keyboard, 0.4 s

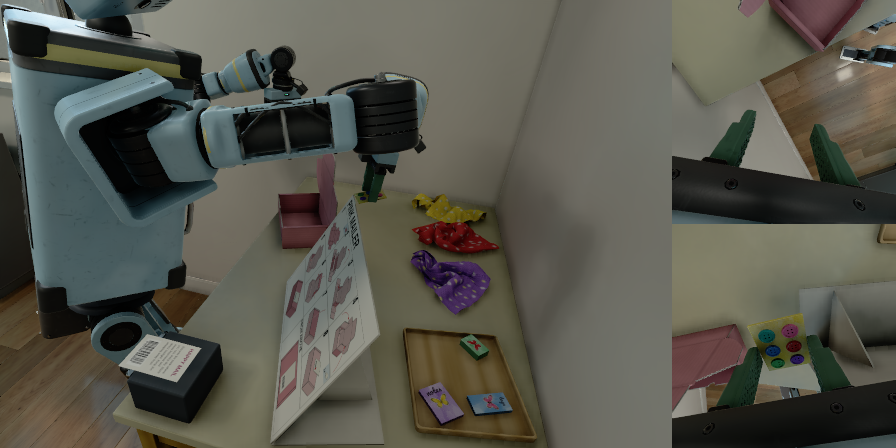R 108 399 833, -13 99 -2, 19 0 -98, 49. L -151 383 1254, -1 100 -2, -79 -2 -61, 58. Base. Camera 652, 3 51 86, 100 -7 0

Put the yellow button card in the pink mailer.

R> a94 r6 w45 i1 l5 x3
